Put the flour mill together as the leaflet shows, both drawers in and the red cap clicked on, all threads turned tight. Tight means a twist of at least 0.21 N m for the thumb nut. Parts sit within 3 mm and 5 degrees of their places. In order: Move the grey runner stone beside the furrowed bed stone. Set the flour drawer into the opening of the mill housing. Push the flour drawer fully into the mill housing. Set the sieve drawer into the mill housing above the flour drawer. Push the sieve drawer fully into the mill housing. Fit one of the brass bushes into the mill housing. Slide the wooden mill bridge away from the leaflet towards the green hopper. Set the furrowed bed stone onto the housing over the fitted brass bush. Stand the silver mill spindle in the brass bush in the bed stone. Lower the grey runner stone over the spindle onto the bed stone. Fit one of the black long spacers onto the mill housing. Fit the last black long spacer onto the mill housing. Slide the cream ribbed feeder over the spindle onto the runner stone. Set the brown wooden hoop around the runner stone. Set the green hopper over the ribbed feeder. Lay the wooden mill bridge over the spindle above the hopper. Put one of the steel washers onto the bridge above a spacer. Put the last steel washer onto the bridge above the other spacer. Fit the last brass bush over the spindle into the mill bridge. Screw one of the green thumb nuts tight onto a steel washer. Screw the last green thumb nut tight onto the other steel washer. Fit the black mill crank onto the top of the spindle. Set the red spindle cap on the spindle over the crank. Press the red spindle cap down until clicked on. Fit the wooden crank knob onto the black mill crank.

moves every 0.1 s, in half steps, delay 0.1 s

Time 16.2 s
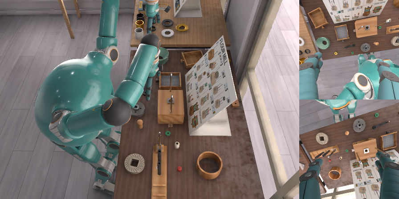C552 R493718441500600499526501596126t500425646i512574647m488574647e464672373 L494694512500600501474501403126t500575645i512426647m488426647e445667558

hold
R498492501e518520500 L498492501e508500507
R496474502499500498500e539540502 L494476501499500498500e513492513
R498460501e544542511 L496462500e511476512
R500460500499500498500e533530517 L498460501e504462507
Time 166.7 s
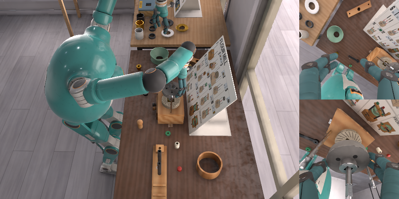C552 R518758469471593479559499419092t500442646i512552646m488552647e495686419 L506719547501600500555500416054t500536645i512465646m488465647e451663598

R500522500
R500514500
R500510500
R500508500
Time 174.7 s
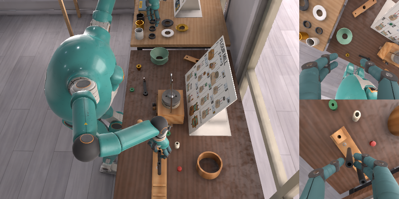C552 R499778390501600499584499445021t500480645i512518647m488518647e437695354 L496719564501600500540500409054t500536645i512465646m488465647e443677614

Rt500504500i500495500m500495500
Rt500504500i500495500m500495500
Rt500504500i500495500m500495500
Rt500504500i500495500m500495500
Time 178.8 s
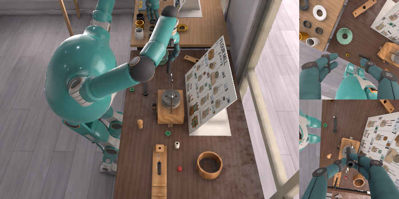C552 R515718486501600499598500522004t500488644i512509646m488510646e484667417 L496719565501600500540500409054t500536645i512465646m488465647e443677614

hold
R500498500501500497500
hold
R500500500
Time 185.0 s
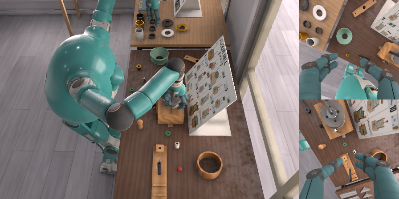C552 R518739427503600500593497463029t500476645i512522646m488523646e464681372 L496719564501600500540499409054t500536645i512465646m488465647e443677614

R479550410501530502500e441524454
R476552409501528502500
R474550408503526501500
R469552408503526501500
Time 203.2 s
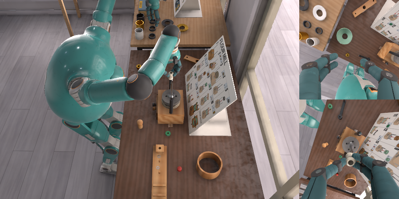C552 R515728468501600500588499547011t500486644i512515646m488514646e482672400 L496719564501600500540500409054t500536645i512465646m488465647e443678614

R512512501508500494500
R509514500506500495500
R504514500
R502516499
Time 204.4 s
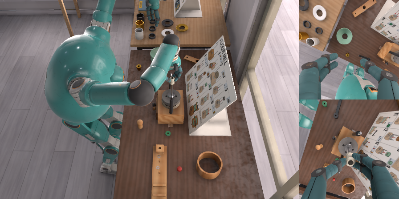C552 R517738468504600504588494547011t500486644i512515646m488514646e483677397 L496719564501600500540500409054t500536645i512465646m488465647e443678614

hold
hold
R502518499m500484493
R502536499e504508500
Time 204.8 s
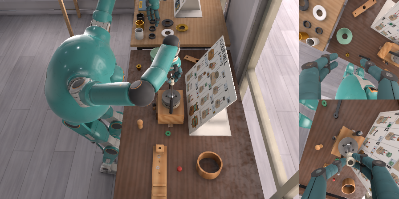C552 R517739468504600504588494547011t500486644i512515646m488514646e483678397 L496719564501600500540500409054t500536645i512465646m488465647e443678614

R500548500
R501550502
R501552502
R502550499
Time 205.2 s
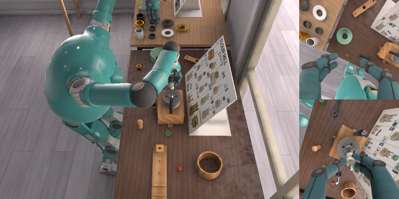C552 R517748468504600504588494547011t500486644i512515646m488514646e485681397 L496719564501600500540500409054t500536645i512465646m488465647e443678614

R500546500
R500538500
R503528501
R502516499
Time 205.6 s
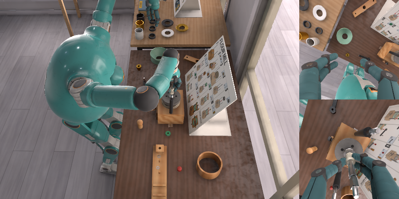C552 R517758468504600504588494547011t500486644i512515646m488514646e487686397 L496719564501600500540500409054t500536645i512465646m488465647e443678614

R500508500
hold
hold
hold
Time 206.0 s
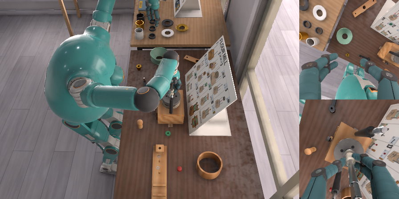C552 R516760468504600504588494547011t500486644i512515646m488514645e488687397 L496719564501600500540500409054t500536645i512465646m488465647e443678614

R502502499
R502500499t500515494i500486495m500488496
Rt500505498i500495498m500496498
Rt500499500i500501500m500501500
Rt500498500i500502500m500502500
Rt500497500i500503500m500503500
Rt500497500i500504500m500504500
Rt500493500i500508500m500507500
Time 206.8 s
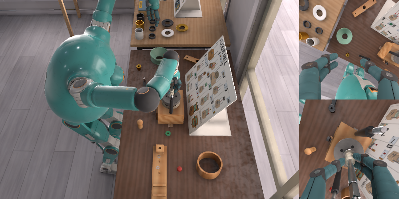C552 R517760468504600504588494547017t500483645i512517646m488516646e488687397 L496719564501600500540500409054t500536645i512465646m488465647e443678614

Rt500493501i500506501m500507501
hold
hold
Ri500501500
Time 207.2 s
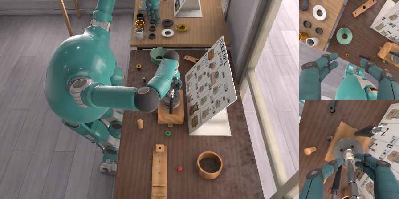C552 R517760468504600504588494547031t500475645i512524647m488523647e488687397 L496719564501600500540500409054t500536645i512465646m488465647e443678614

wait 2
R498478501e496484500
R499456498t500496500i500504500m500504500e488476499
R506440495t500488500i500512500m500513500e486472498
R514436488t500480500i500520500m500520500e485474497
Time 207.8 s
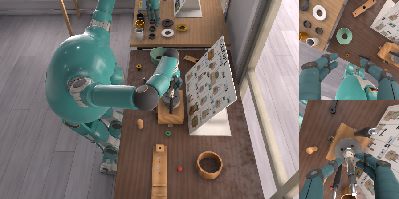C552 R517756468504600504588494547032t500475646i512524647m488524647e486684397 L496719564501600500540500409054t500536645i512465646m488465647e443677614

R528442479500502500500t500475500i500525500m500525500
R540452473498504501500t500476500i500527500m500527500
R545460466497506499500t500473499i500528499m500528499
R545462464497510499500t500480500i500522499m500523499
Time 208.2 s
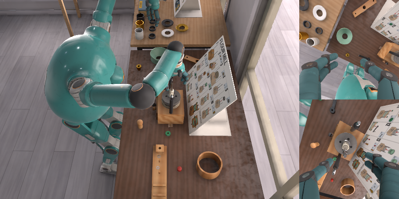C552 R522743464504600504589494546086t500448646i512551647m488551647e484680396 L496719564501600500540500409054t500536645i512465646m488465647e443678614

R543462460496512497500i500514499
R540462460495512498500t500495501
R539462458495512498500t500495499
R538462456495514498500t500497499
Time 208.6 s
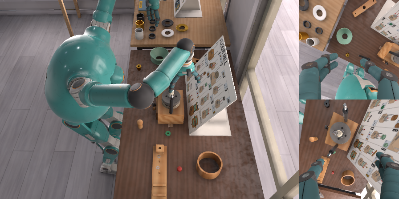C552 R532734455505600501592495539126t500428646i512574646m488574646e483679395 L496719564501600500540500409054t500536645i512465646m488465647e443678614

R537464454495514498500
R536466452493516499500e497488508
R536466452493516499500e496486509
R533466454495514498500
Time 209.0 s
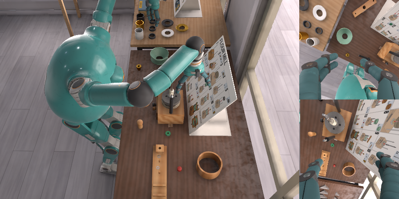C552 R540726445506600496596496528126t500425645i512574646m488574646e482677396 L496719564501600500540500409054t500536645i512465646m488465647e443678614

R531468451496514500500
R533470445494516501500
R533472445493516499500
R530476444493516499500
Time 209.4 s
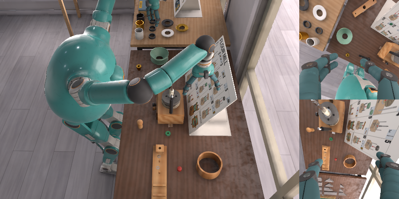C552 R547719434505600492598497517126t500425645i512574646m488574646e483675398 L496719564501600500540500409054t500536645i512465646m488465647e443677614

R529478443493516499500
R530484440494516501500
R528492436496516500500
R527500437495514498500
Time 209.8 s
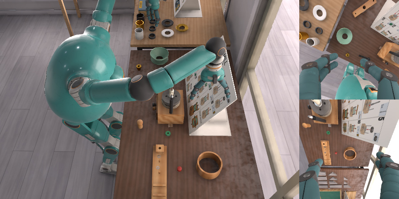C552 R554714421503599487600497505126t500425645i512574646m488574646e484675402 L496719564501600500540500409054t500536645i512465646m488465647e443677614

R522510437494514501500
R520520438494516501500
R518532444494516501500
R514542448494516501500
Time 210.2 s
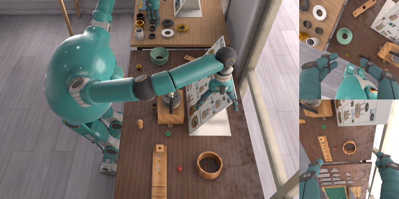C552 R559717407501598483600498494126t500425645i512574646m488574646e487679404 L496719564501600500540500409054t500536645i512465646m488465647e443677614

R510550454494516501500
R509554460494516501500
R508560467494516501500
R504564473494514501500
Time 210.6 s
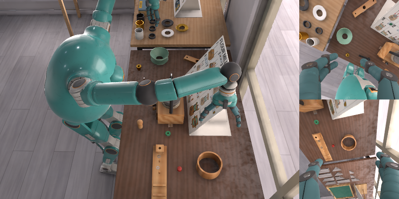C552 R561727396497598478598499482126t500425645i512574646m488574646e489685402 L496719564501600500540500409054t500536645i512465646m488465647e443677614

R503566476495514503500
R503568479495516503500
R502568486495516503500
R503568487495516503500
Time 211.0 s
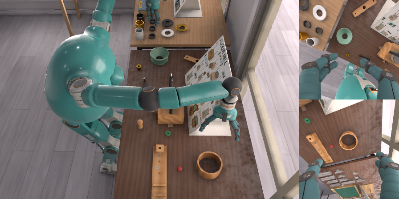C552 R562741391493597475596499470126t500425645i512574646m488574646e491692400 L496719564501600500540500409054t500536645i512465646m488465647e443677614

R501568488496514502500
R500570491496512502500
R501568493496510502500
R502570495496510502500
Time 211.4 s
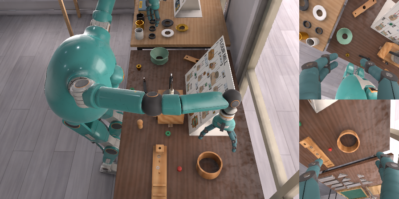C552 R562757388488595473592500460126t500425645i512574646m488574646e494700401 L496719564501600500540500409054t500536645i512465646m488465647e443677614

R502570495496510502500
R500570496496510502500
R502568499498508501500
R502564499498506501500
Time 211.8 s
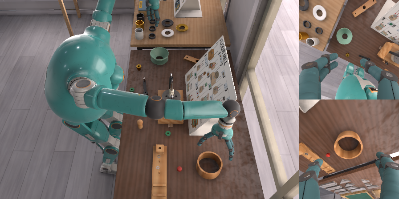C552 R562772387485595471589500453126t500425645i512574646m488574646e496709403 L496719564501600500540500409054t500536645i512465646m488465647e443677614

R502550499
R502536499
R500518500
hold
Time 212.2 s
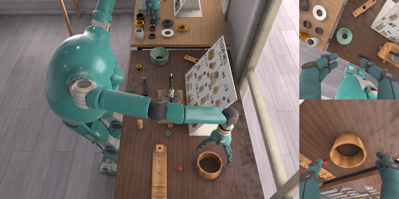C552 R562783387483594471587500451126t500425645i512574646m488574646e497717407 L496719564501600500540500409054t500536645i512465646m488465647e443677614

hold
R493512490499502498500
R484526481497502499500e490492467
R484534477498502501500
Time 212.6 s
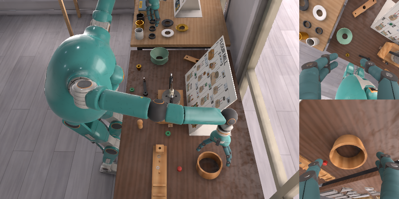C552 R561785386484594471587500451126t500425645i512574646m488574646e497716405 L496719565501600500540500409054t500536645i512465646m488465647e443677614

R490536485
R495532489
R496522493
R498512496
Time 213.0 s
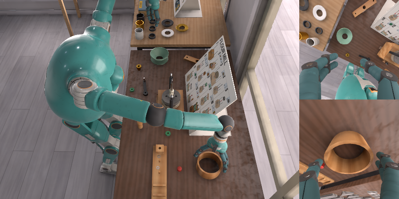C552 R559792382483594470587500450126t500425645i512574646m488574646e496718401 L496719564501600500540500409054t500536645i512465646m488465647e443677614

hold
hold
Rt500505500i500495500m500495500
Rt500512500i500487500m500487500
Rt500509501i500497501m500497501
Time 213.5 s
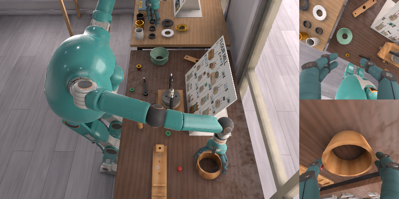C552 R558794382483594470587500450126t500427645i512573647m488573647e496719401 L496719564501600500540500409054t500536645i512465646m488465647e443677614

Rt500512503i500492502m500492502
Rt500520504i500485504m500484504
Rt500529502i500476503m500476503
hold
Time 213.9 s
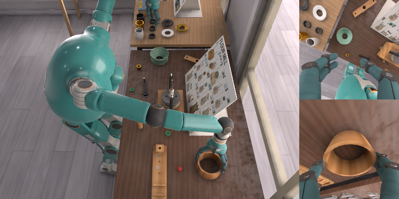C552 R558794382483594470587500450111t500437647i512564648m488565648e496719401 L496719564501600500540500409054t500536645i512465646m488465647e443677614

Rt500529501i500477502m500477502
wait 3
R500482500
R498458501
R491428505499502498500
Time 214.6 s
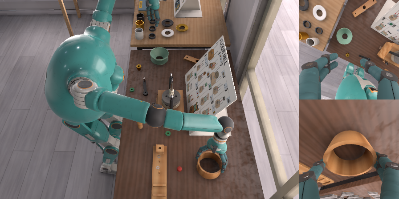C552 R558793382483594470587500450110t500438647i512564648m488564648e495718401 L496719564501600500540500409054t500536645i512465646m488465647e443677614

R480410510500504500500
R469400518500506500500
R461404529501508502500
R453410540501510502500
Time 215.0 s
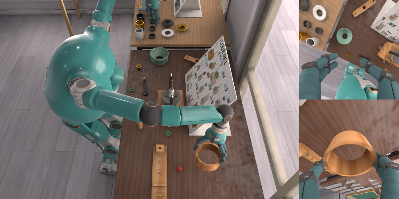C552 R554772385483594470585499447110t500438647i512564648m488564648e491705393 L496719564501600500540500409054t500536645i512465646m488465647e443677614

R448414549500512500500t500527501e468434476
R445420555500512500500e471440483
R446426561501512502500e475450490
R448430569501510502500
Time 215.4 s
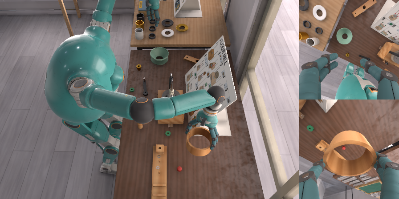C552 R542753396481594472580498440110t500438647i512564648m488564648e484691387 L496719564501600500540500409054t500536645i512465646m488465647e443677614

R447436572501510502500t500527502i500479503m500479503
R450438575501512502500
R451438581501512502500
R455442583501512502500t500526502e495456530
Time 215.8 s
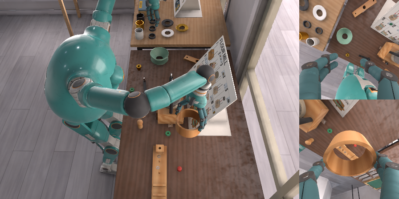C552 R531739412479594474575498434110t500437647i512564648m488564648e480682387 L496719564501600500540500409054t500536645i512465646m488465647e443677614

R458446586501512502500e493448539
R460450590501510502500e498454546
R463452591501510502500
R467454595500512500500
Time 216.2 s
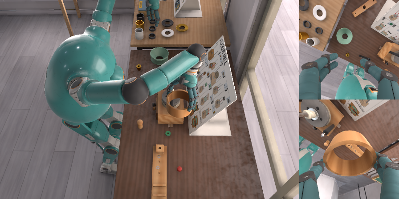C552 R522728431477594476570499428110t500437647i512564648m488564648e479672395 L496719564501600500540500409054t500536645i512465646m488465647e443677614

R471462598500512500500
R475470602500510500500t500525502
R481480604500508500500e516482575
R491500592501506502500e516492571
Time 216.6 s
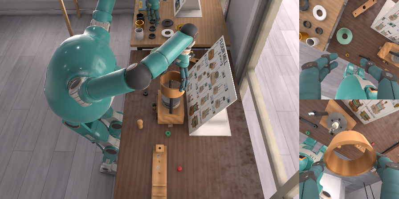C552 R516720453475594478563499423110t500437647i512564648m488564648e481667407 L496719564501600500540500409054t500536645i512465646m488465647e443677614

R498518575501504502500
R502528548
R502524526
R503516510
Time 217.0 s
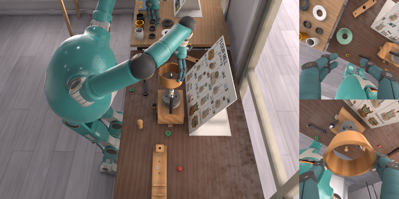C552 R515724467474594478562499421110t500437647i512564648m488564648e484667420 L496719565501600500540500409054t500536645i512465646m488465647e443678614

R501506502
hold
hold
R506506504502500499500
R510518506
